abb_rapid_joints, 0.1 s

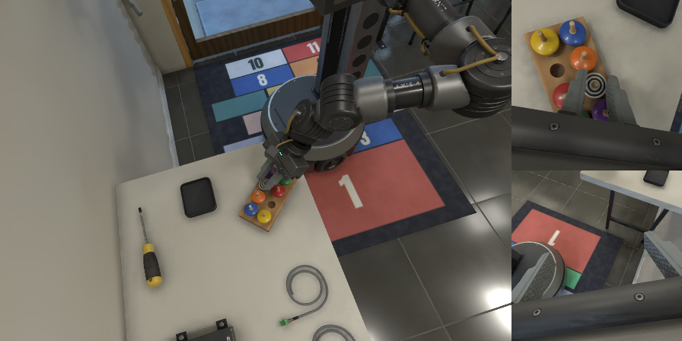R joints 97 26 -86 84 -53 41 -134, 552 -15 232, -23 77 -60, 88 42 20, 110. L joints 45 89 -57 120 -47 -26 -65, 478 530 55, 60 5 -80, 8 -100 0, 24. Torso joints 649. Camera 568 826 733, -10 -44 -89, -91 40 -9
T_ROB_R: MoveAbsJ [96.6,26.2,-86.3,84.5,-52.8,40.8,-134.0], vmax, fine, tool0;
T_ROB_R: g_MoveTo 110.0;
T_ROB_L: MoveAbsJ [45.5,88.9,-56.7,119.7,-47.1,-25.5,-65.1], vmax, fine, tool0;
T_ROB_L: g_MoveTo 24.3;
Set_torso [648.9];

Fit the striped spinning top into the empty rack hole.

T_ROB_L: MoveAbsJ [45.2,88.7,-56.8,119.5,-46.6,-25.7,-65.4], vmax, fine, tool0;
